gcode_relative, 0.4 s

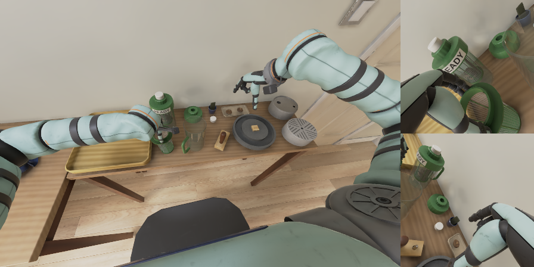R 439 -247 255, 0 0 -100, 94 35 0, 61, tips 13 -11 103, 13 89 104, 5 37 62. L 446 65 127, 0 -1 -100, -100 -2 0, 64, tips 13 1 105, 18 -77 106, 3 -75 105. Base. Camera 119 -17 563, 55 -13 -82, -21 -98 2

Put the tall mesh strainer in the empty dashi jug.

T1 G91 G1 X0.0 Y0.0 Z0.0 A0.0 B0.0 C0.0 S60.6
T2 G91 G1 X0.1 Y-0.6 Z19.6 A0.0 B0.1 C-0.5 S44.7
T2 M100 (thumb) 0.9 -14.8 -1.0
T2 M100 (index) 0.0 10.1 0.0
T2 M100 (middle) 0.0 6.2 -1.0
